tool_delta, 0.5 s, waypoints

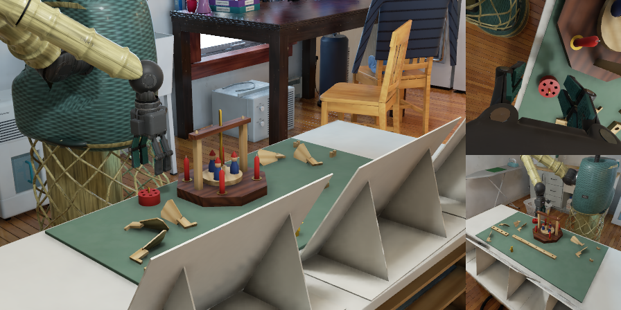R -223 605 1618, 0 100 1, 77 1 -64, 73. Base. Camera 702, -1 34 94, 100 2 0

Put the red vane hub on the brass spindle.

R462528528500499500500 B500500500
